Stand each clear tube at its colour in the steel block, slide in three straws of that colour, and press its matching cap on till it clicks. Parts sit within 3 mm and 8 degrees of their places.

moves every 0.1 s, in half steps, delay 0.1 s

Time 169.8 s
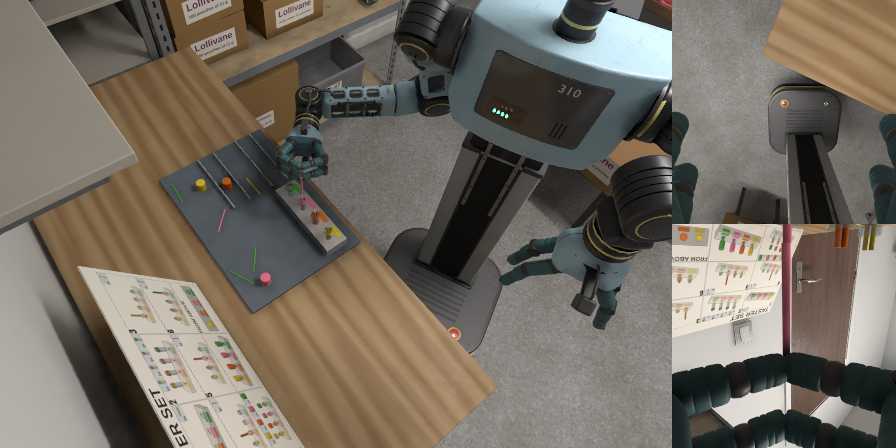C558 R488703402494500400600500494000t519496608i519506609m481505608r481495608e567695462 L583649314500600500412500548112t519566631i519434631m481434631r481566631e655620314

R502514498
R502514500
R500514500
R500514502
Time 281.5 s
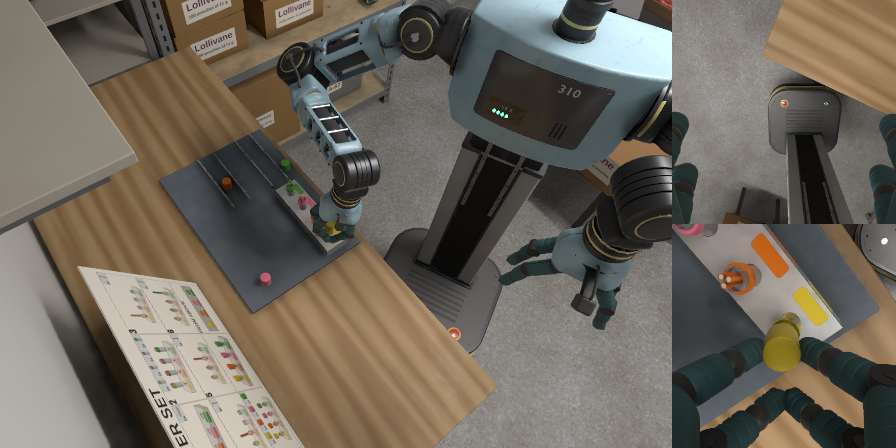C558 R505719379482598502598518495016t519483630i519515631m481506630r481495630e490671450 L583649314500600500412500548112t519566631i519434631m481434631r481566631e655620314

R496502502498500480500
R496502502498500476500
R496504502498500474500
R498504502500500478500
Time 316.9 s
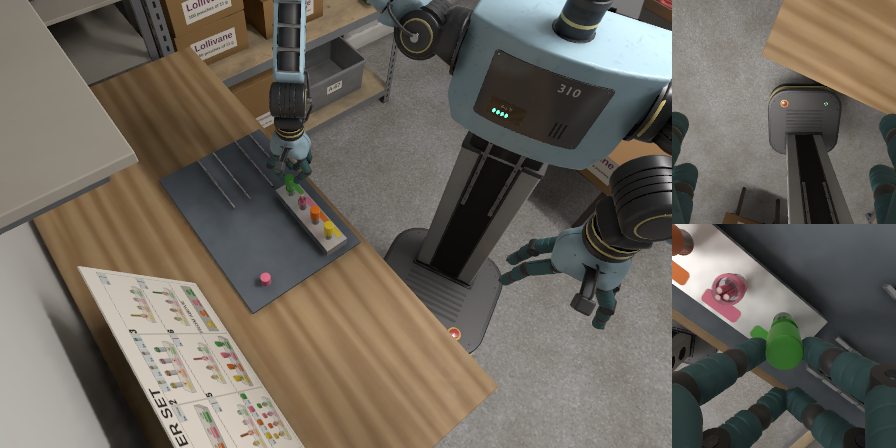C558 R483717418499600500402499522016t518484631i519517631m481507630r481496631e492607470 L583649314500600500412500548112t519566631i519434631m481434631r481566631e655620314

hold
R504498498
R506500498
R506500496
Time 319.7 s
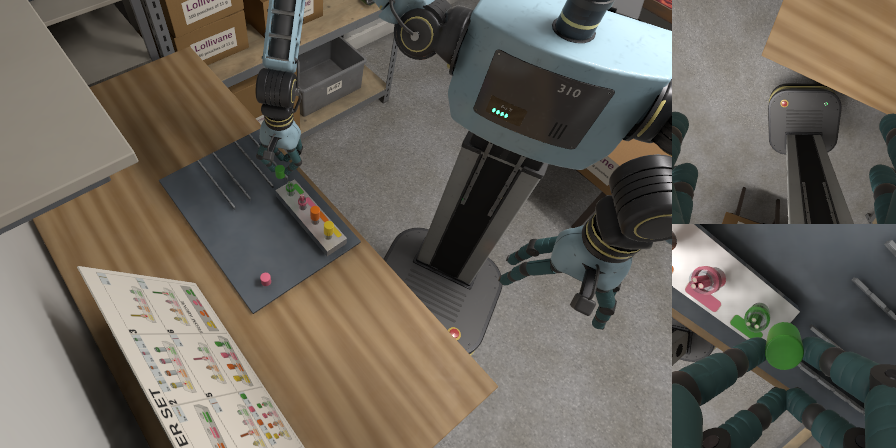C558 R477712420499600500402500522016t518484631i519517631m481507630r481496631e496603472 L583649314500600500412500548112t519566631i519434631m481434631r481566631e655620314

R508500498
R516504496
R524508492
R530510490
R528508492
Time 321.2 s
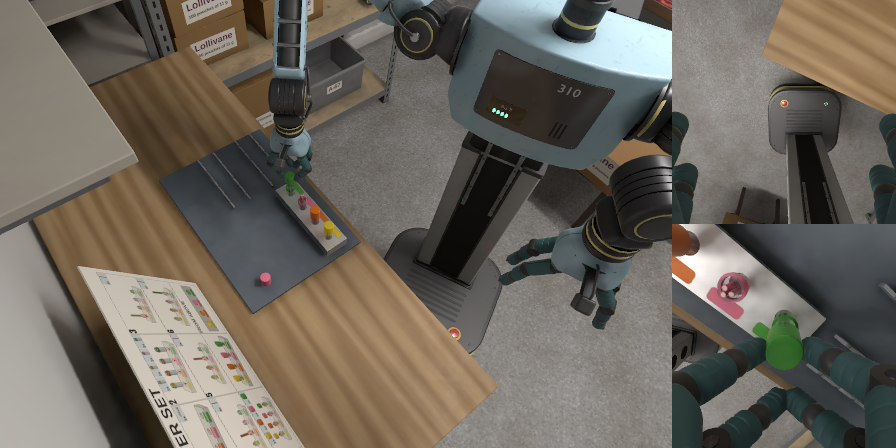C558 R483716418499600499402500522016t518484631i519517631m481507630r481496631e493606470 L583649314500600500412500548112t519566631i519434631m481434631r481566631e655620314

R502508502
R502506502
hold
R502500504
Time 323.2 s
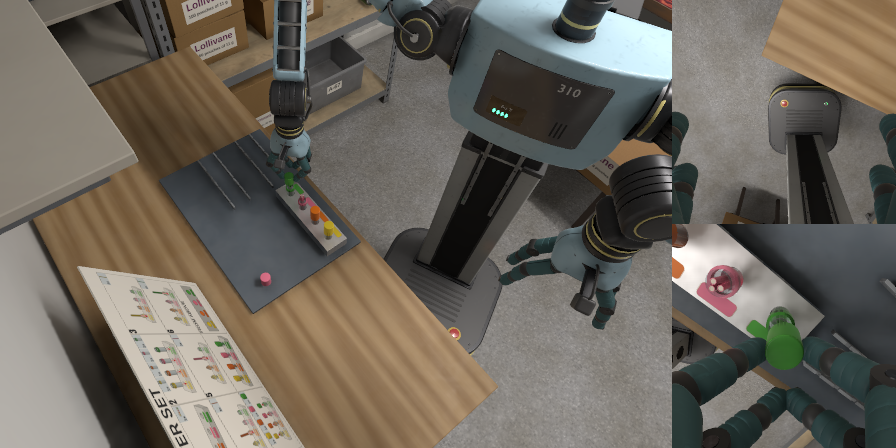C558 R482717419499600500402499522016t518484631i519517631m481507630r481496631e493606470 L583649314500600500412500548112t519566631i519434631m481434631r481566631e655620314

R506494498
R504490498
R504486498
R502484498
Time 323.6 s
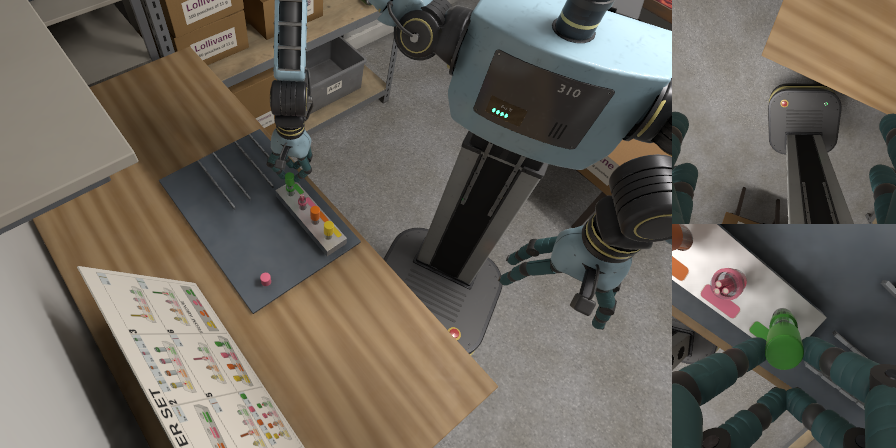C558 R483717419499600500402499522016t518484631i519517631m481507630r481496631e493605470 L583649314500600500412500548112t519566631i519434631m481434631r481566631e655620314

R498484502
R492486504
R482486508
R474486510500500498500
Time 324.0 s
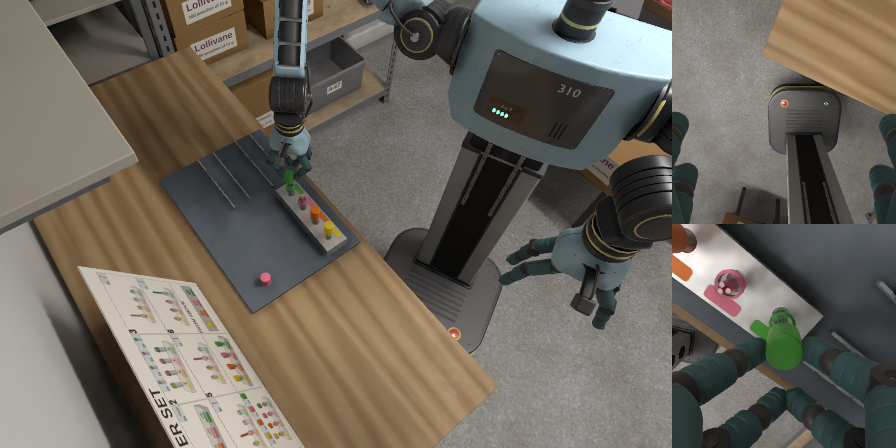C558 R482714419499600500402499522016t518484631i519517631m481507630r481496631e495604471 L583649314500600500412500548112t519566631i519434631m481434631r481566631e655620314

R476488510
R482490508
hold
hold
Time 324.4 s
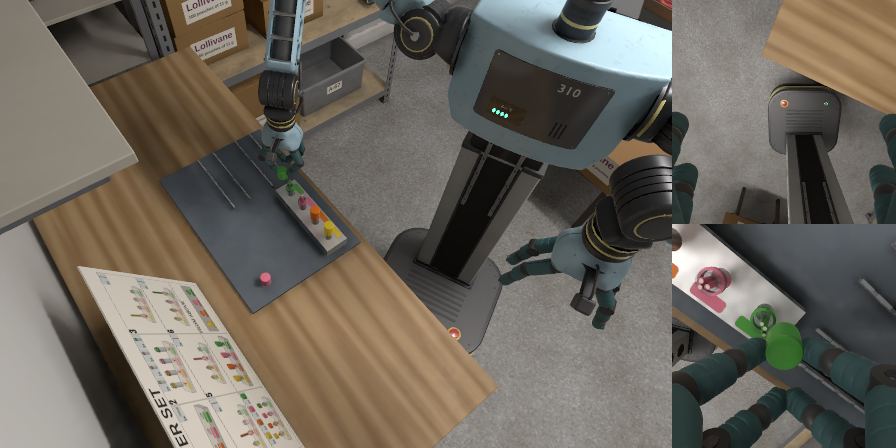C558 R478713420500600499402500522016t518484631i519517631m481507630r481496631e495603471 L583649314500600500412500548112t519566631i519434631m481434631r481566631e655620314

hold
R502498500
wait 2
R508500500
R514502498
R522506496498500502500
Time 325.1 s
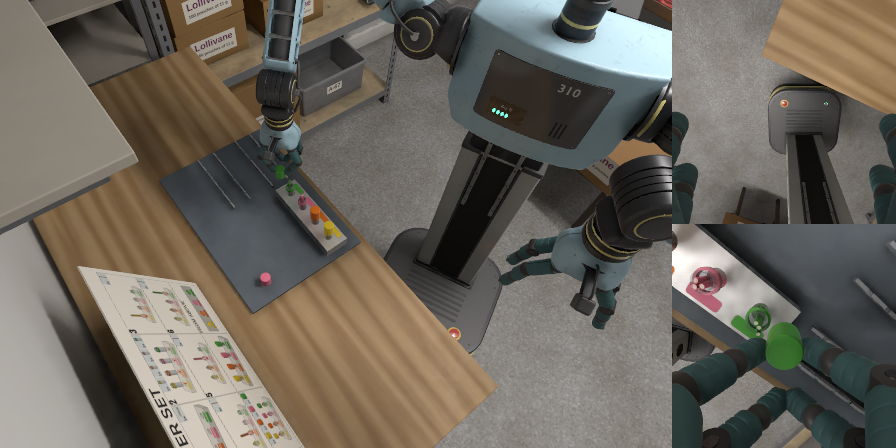C558 R478712420500600500402500522016t518484631i519517631m481507630r481496631e495603471 L583649314500600500412500548112t519566631i519434631m481434631r481566631e655620314

R526510494
R526510494
R520506496
R512502498
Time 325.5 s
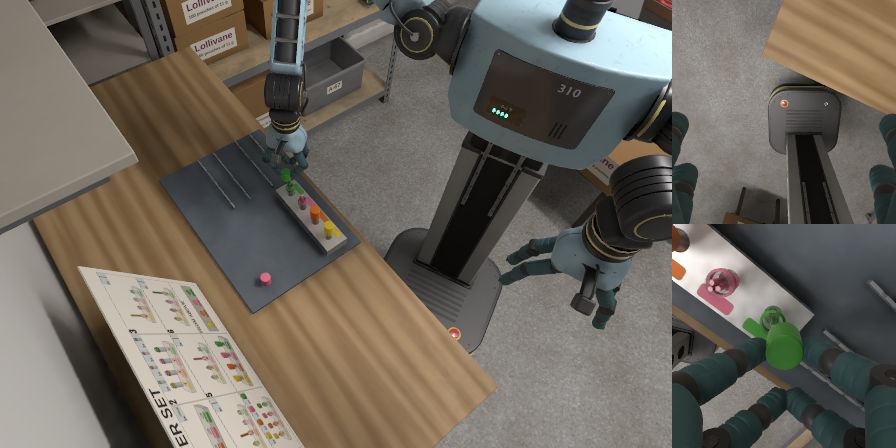C558 R481714419499600499402499522016t518484631i519517631m481507630r481496631e495604471 L583649314500600500412500548112t519566631i519434631m481434631r481566631e655620314

hold
hold
hold
R504500500
R504504500
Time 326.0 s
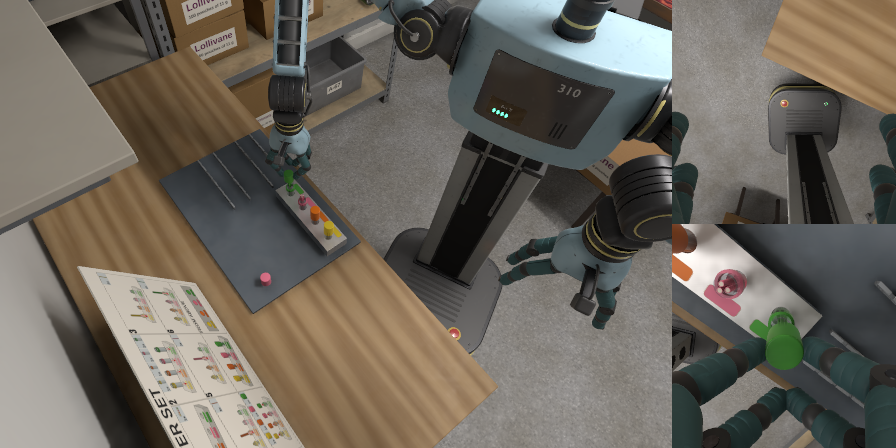C558 R482714419499600499402499522016t518484631i519517631m481507630r481496631e494604471 L583649314500600500412500548112t519566631i519434631m481434631r481566631e655620314

R504508500
R504512500
R502512500
R502510502
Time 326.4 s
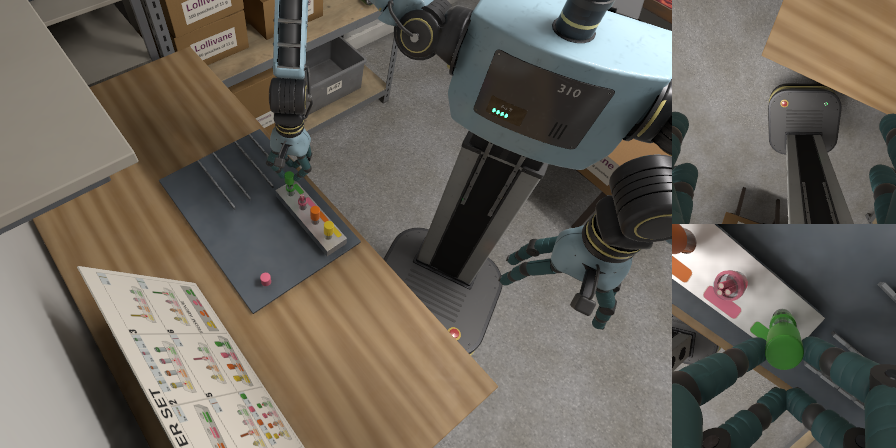C558 R483716418499600499402499522016t518484631i519517631m481507630r481496631e493605470 L583649314500600500412500548112t519566631i519434631m481434631r481566631e655620314

R502508502
hold
R504502498
hold
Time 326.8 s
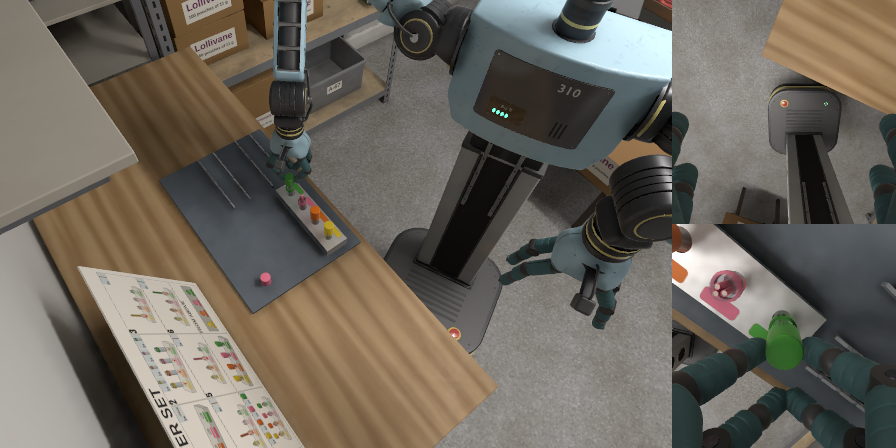C558 R483718418499600499402499522016t518484631i519517631m481507630r481496631e493606470 L583649314500600500412500548112t519566631i519434631m481434631r481566631e655620314

R504498496
hold
R506498498
R506498498
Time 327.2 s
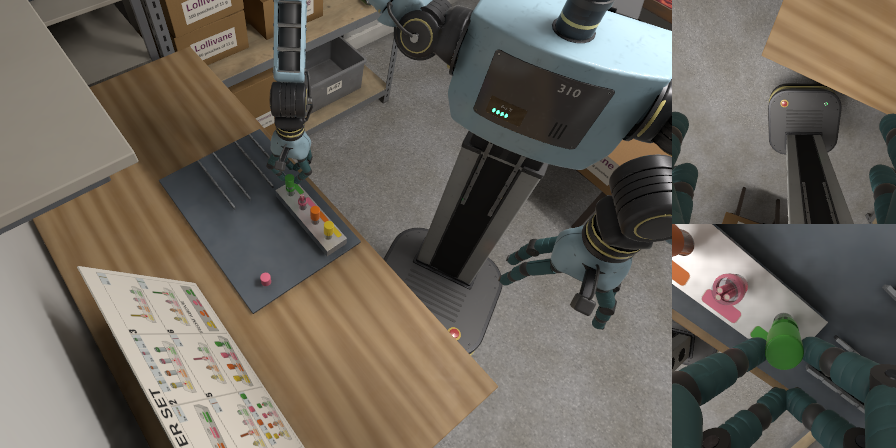C558 R483718418499600499402499522016t518484631i519517631m481507630r481496631e493606470 L583649314500600500412500548112t519566631i519434631m481434631r481566631e655620314

R506498496
R504498496
R504498496
hold
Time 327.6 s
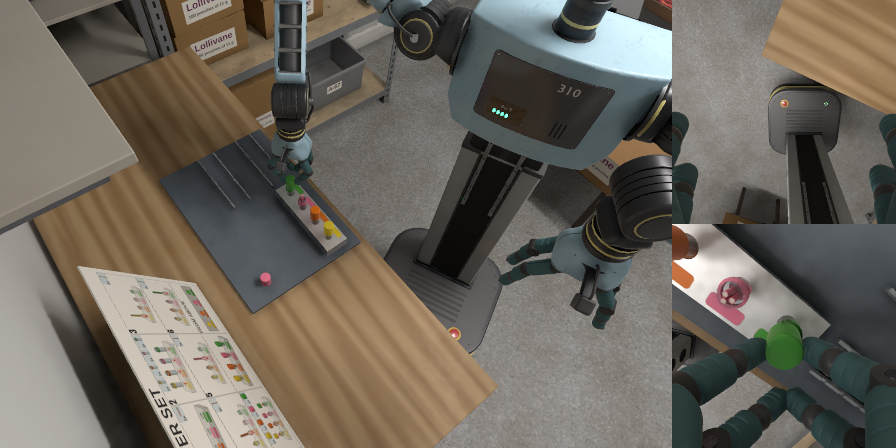C558 R483717417499600499402499522016t518484631i519517631m481507630r481496631e492607470 L583649314500600500412500548112t519566631i519434631m481434631r481566631e655620314

R502498498
R502498498
R502498498
R502500498
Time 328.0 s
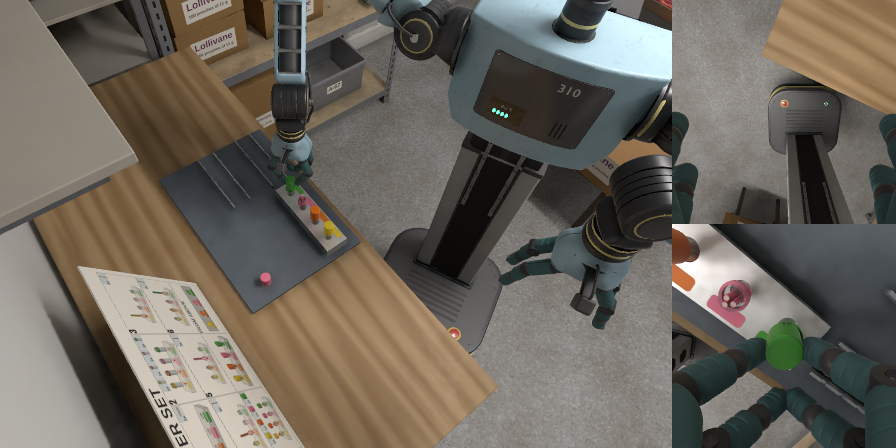C558 R483717416499600499402499522016t518484631i519517631m481507630r481496631e492607470 L583649314500600500412500548112t519566631i519434631m481434631r481566631e655620314

hold
hold
hold
R502498502
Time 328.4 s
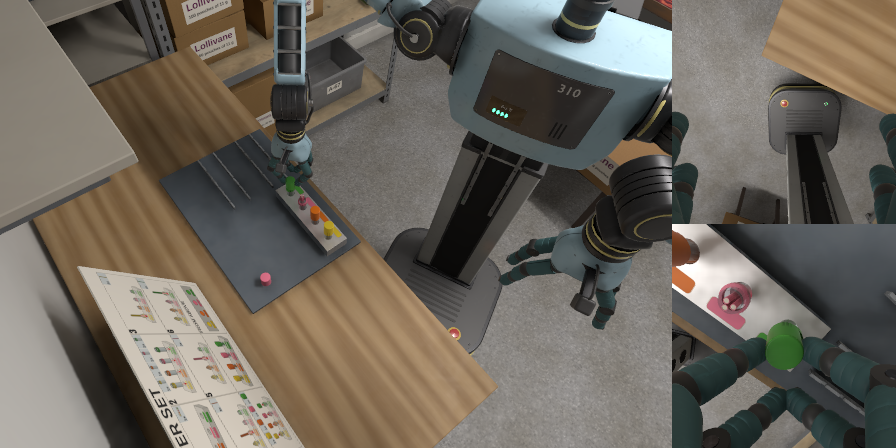C558 R483718416499600499402499522016t518484631i519517631m481507630r481496631e492608470 L583649314500600500412500548112t519566631i519434631m481434631r481566631e655620314

R502498504
R500498506
R500496508
R500494508
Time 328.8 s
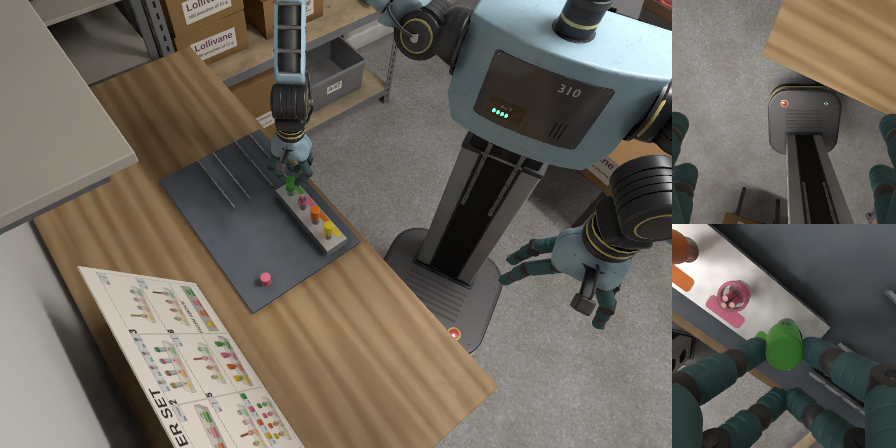C558 R483717417499600499402499522016t518484631i519517631m481507630r481496631e492607470 L583649314500600500412500548112t519566631i519434631m481434631r481566631e655620314

R500490506
R500486506
R500484504
R498486504
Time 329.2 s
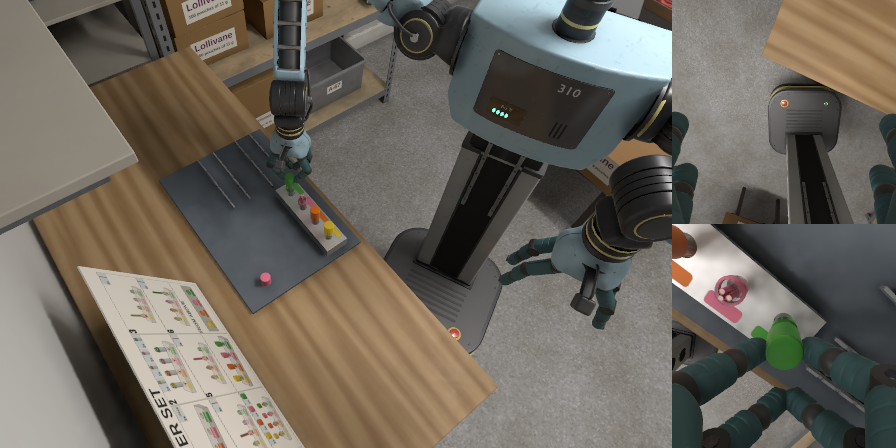C558 R482716418499600499402499522016t518484631i519517631m481507630r481496631e493605470 L583649314500600500412500548112t519566631i519434631m481434631r481566631e655620314

R492486506
R482486510
R476486512502500498500
R478486512
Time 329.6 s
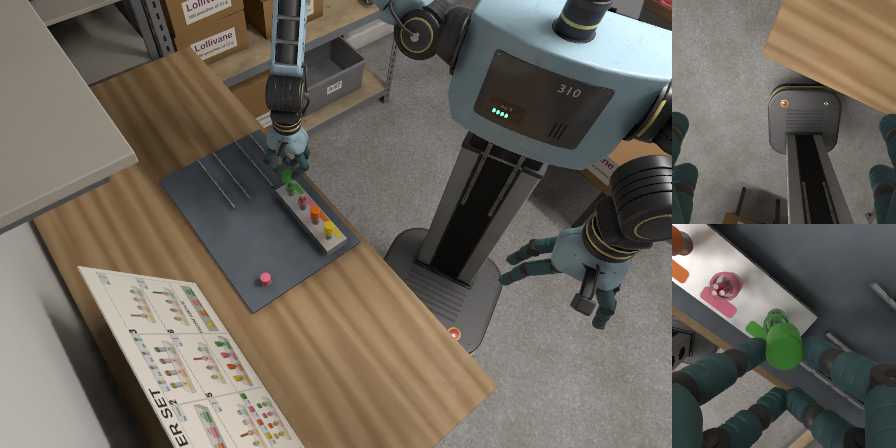C558 R480714419499600499402499522016t518484631i519517631m481507630r481496631e495603471 L583649314500600500412500548112t519566631i519434631m481434631r481566631e655620314

R484490510
hold
hold
hold
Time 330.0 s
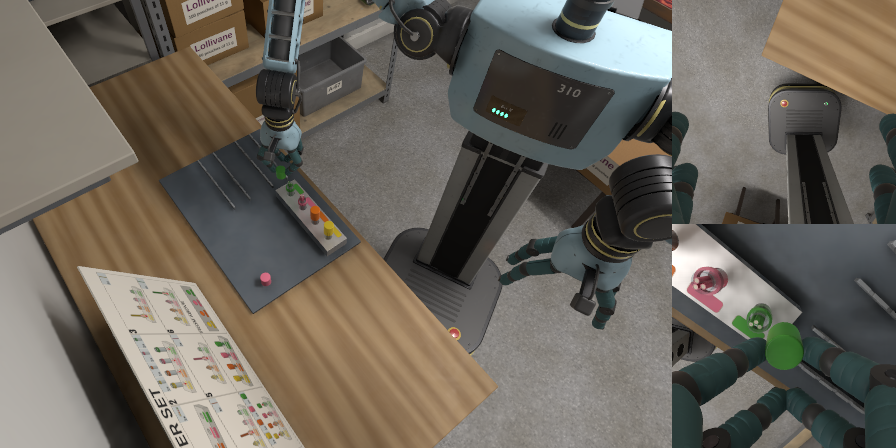C558 R478713420500600500402500522016t518484631i519517631m481507630r481496631e495603471 L583649314500600500412500548112t519566631i519434631m481434631r481566631e655620314

R502498500
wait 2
R508500500
R514502496
R522506492498500502500
R528508490
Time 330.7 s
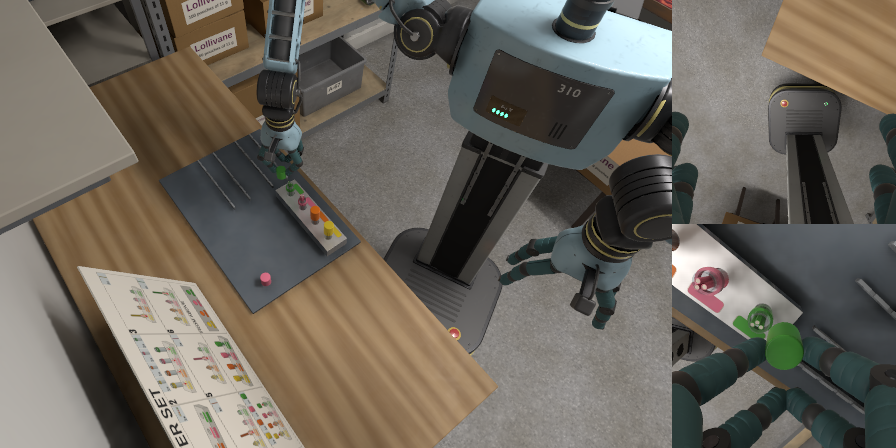C558 R479713420500600500402500522016t518484631i519517631m481507630r481496631e495603471 L583649314500600500412500548112t519566631i519434631m481434631r481566631e655620314

R526508492
R520506494
R512504496
hold
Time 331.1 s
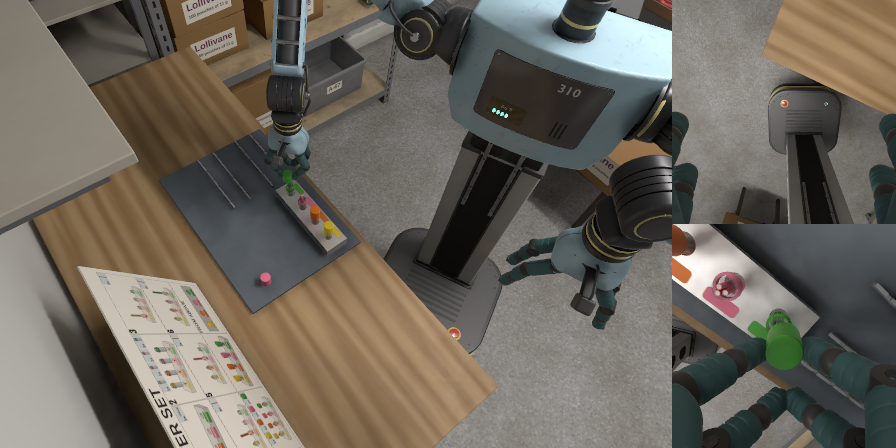C558 R482714418499600499402499522016t518484631i519517631m481507630r481496631e494604470 L583649314500600500412500548112t519566631i519434631m481434631r481566631e655620314

hold
R504498502
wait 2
R502500500
R502506502
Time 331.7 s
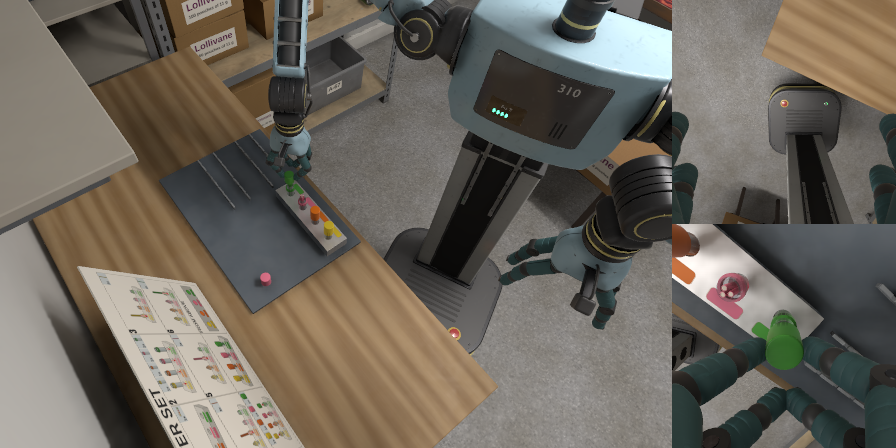C558 R482715418499600499402499522016t518484631i519517631m481507630r481496631e494604470 L583649314500600500412500548112t519566631i519434631m481434631r481566631e655620314

R502510502
R504512502
R502510502
R502508502
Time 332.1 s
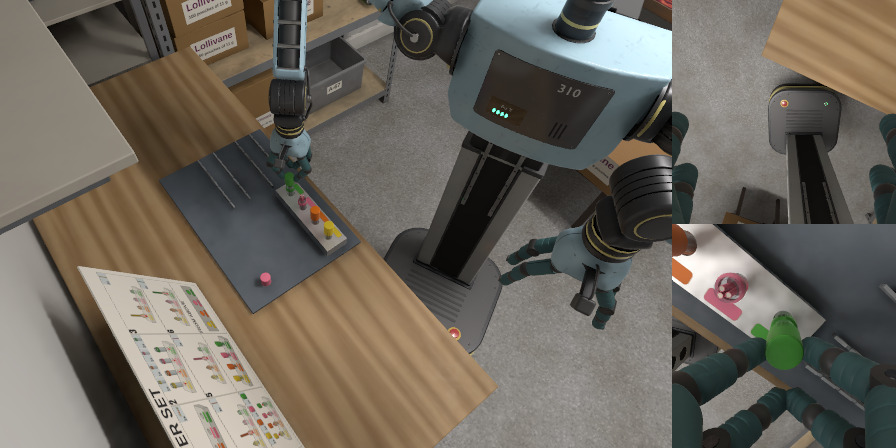C558 R483717418499600499402499522016t518484631i519517631m481507630r481496631e493605470 L583649314500600500412500548112t519566631i519434631m481434631r481566631e655620314

R502506504
hold
R504500506
hold
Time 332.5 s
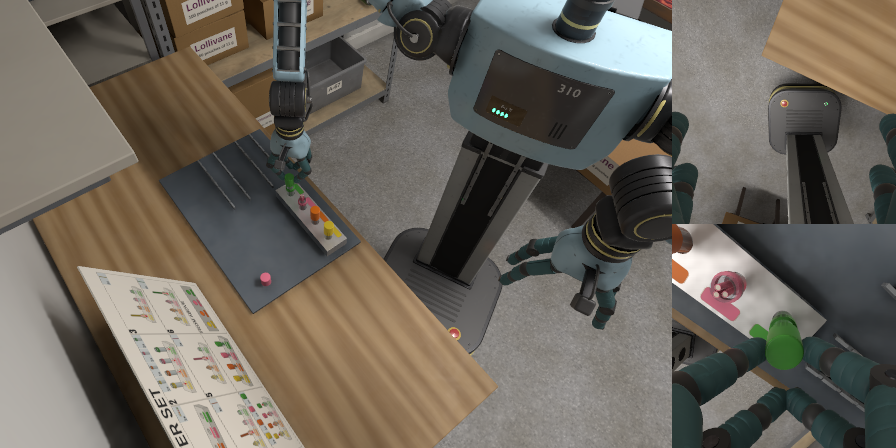C558 R483717418499600499402499522016t518484631i519517631m481507630r481496631e493606470 L583649314500600500412500548112t519566631i519434631m481434631r481566631e655620314

hold
hold
R502498502
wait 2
R502500502
hold
R502500504
hold
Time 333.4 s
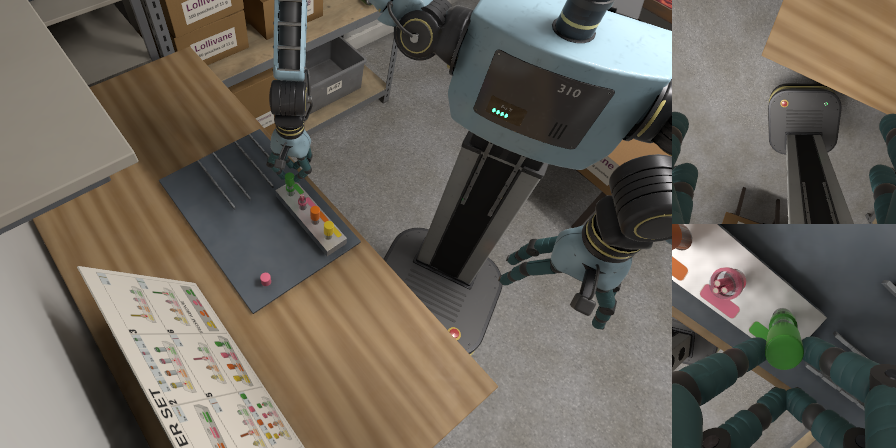C558 R483718419499600499402499522016t518484631i519517631m481507630r481496631e493605470 L583649314500600500412500548112t519566631i519434631m481434631r481566631e655620314

hold
R500498502
hold
hold
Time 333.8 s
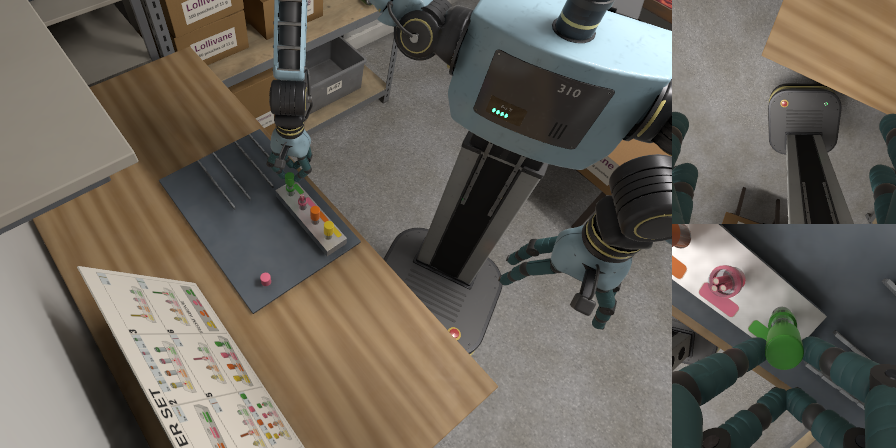C558 R482718419499600499402499522016t518484631i519517631m481507630r481496631e493605470 L583649314500600500412500548112t519566631i519434631m481434631r481566631e655620314

R502498502
hold
R502498504
hold
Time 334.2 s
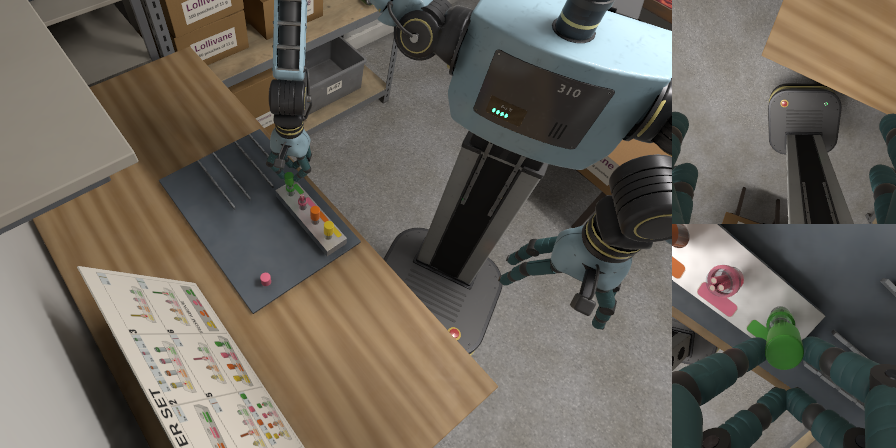C558 R482718419499600499402499522016t518484631i519517631m481507630r481496631e493605470 L583649314500600500412500548112t519566631i519434631m481434631r481566631e655620314

hold
hold
hold
hold
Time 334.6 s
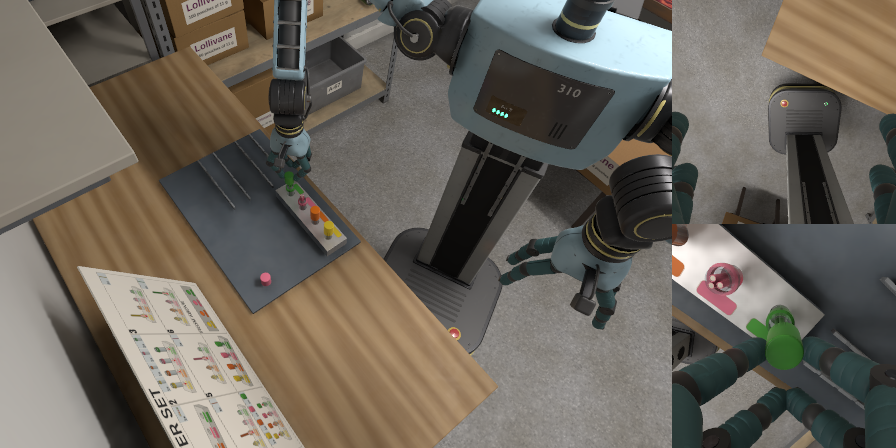C558 R482717420499600499402499522016t518484631i519517631m481507630r481496631e493605470 L583649314500600500412500548112t519566631i519434631m481434631r481566631e655620314

R504498498
hold
R504498496
hold
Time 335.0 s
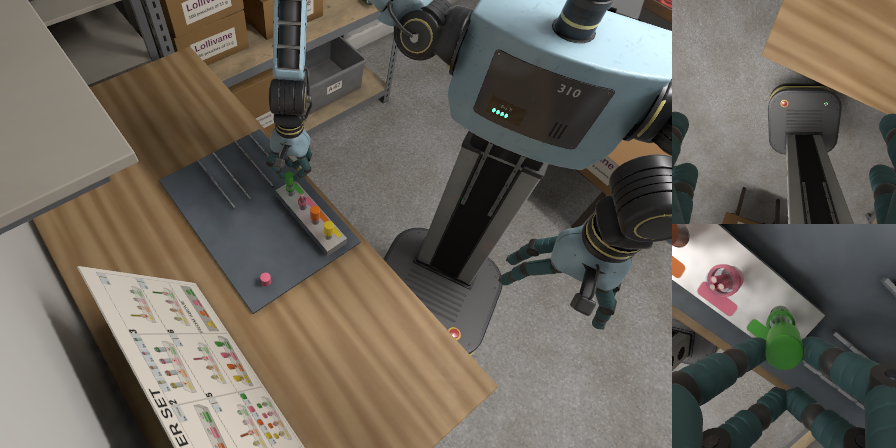C558 R482717419499600499402499522016t518484631i519517631m481507630r481496631e493605470 L583649314500600500412500548112t519566631i519434631m481434631r481566631e655620314

R502498496
R504494496
R504492496
R504486496
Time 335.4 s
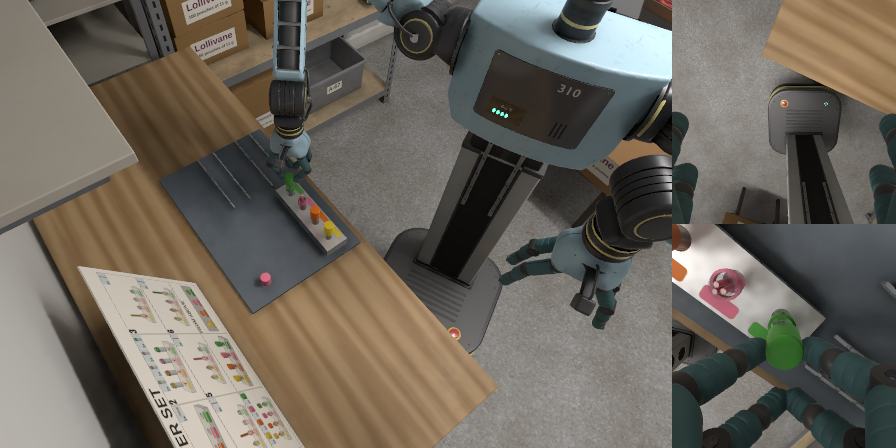C558 R482717419499600499402499522016t518484631i519517631m481507630r481496631e493605470 L583649314500600500412500548112t519566631i519434631m481434631r481566631e655620314

R502484498
R496484502
R492486506
R484486508
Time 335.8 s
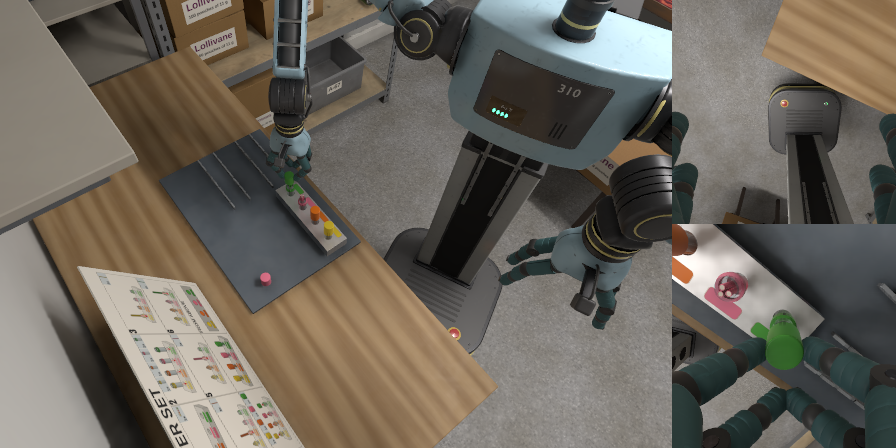C558 R482715418499600499402499522016t518484631i519517631m481507630r481496631e494604471 L583649314500600500412500548112t519566631i519434631m481434631r481566631e655620314

R478486510
R478488510502500500500
R484490508
hold
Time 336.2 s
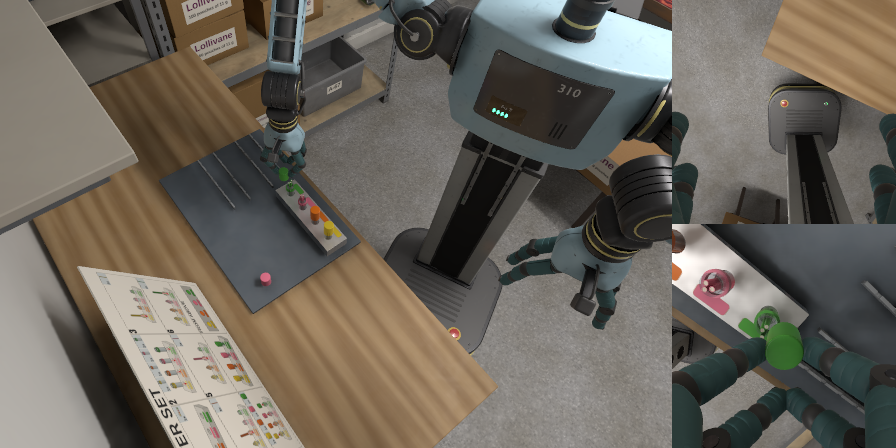C558 R479713420499600499402499522016t518484631i519517631m481507630r481496631e495603471 L583649314500600500412500548112t519566631i519434631m481434631r481566631e655620314

hold
R500498502
hold
R502498502
hold
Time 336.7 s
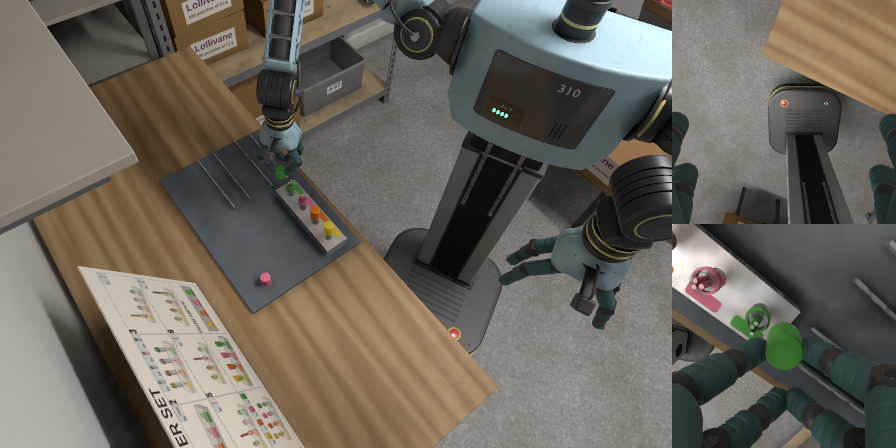C558 R477712420499600500402499522016t518484631i519517631m481507630r481496631e495603471 L583649314500600500412500548112t519566631i519434631m481434631r481566631e655620314

R506500500
R512502498
R520504496
R526508494
R528508494498498502500
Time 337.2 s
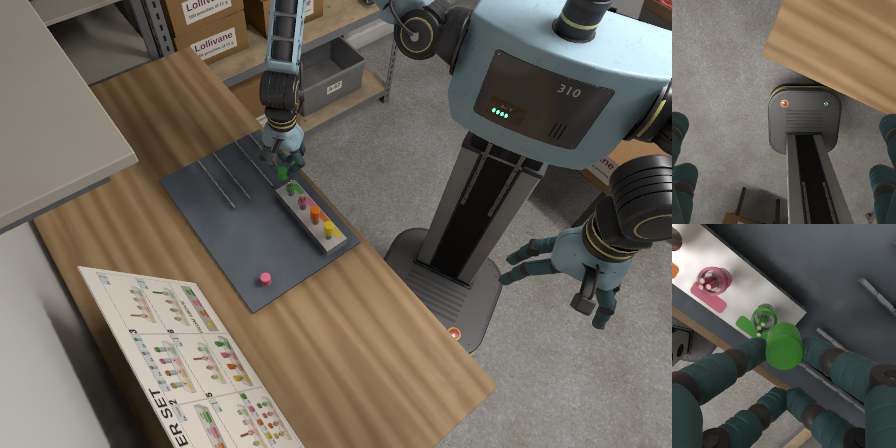C558 R480713419499600500402499522016t518484631i519517631m481507630r481496631e495603471 L583649314500600500412500548112t519566631i519434631m481434631r481566631e655620314

R526508494
R518504498498500500500
hold
hold
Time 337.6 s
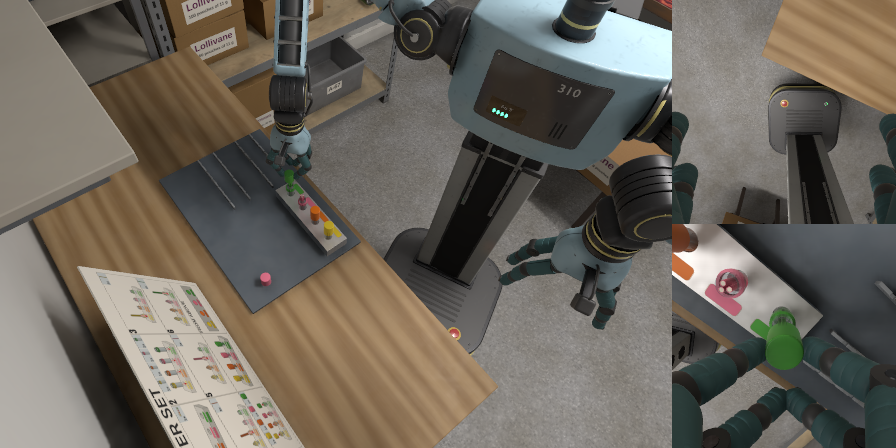C558 R483714419499600499402499522016t518484631i519517631m481507630r481496631e494603470 L583649314500600500412500548112t519566631i519434631m481434631r481566631e655620314

hold
R502500500
R502504500
R502508500
R502510502
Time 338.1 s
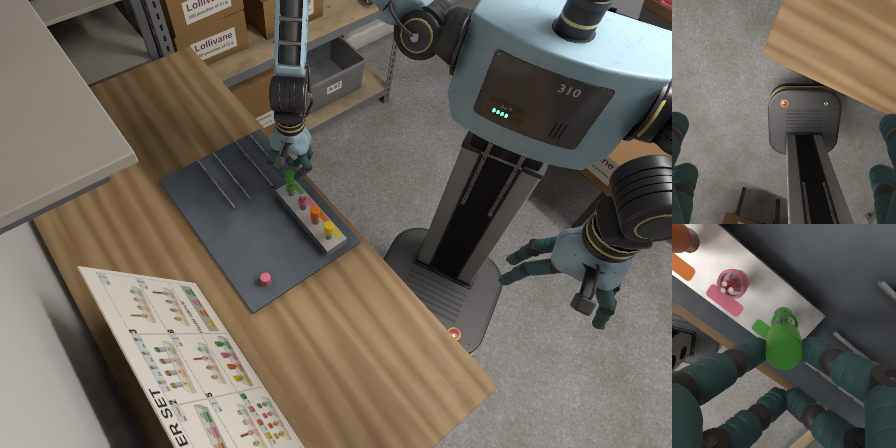C558 R483715418499600499402499522016t518484631i519517631m481507630r481496631e494604470 L583649314500600500412500548112t519566631i519434631m481434631r481566631e655620314

R502512502
R502510500
R502508500
R500504498
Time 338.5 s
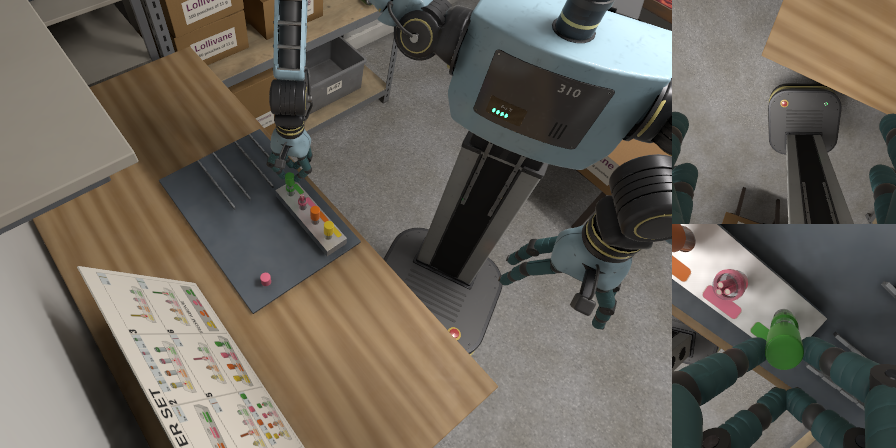C558 R483717418499600499402499522016t518484631i519517631m481507630r481496631e493605470 L583649314500600500412500548112t519566631i519434631m481434631r481566631e655620314

R498500498
hold
R498498498
hold
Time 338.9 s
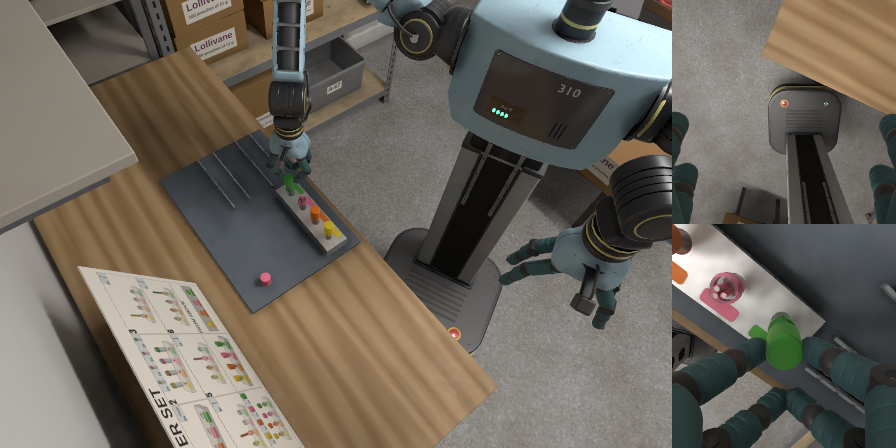C558 R482717418499600499402499522016t518484631i519517631m481507630r481496631e493606470 L583649314500600500412500548112t519566631i519434631m481434631r481566631e655620314

R500498498
R500498498
R500498498
R500498498
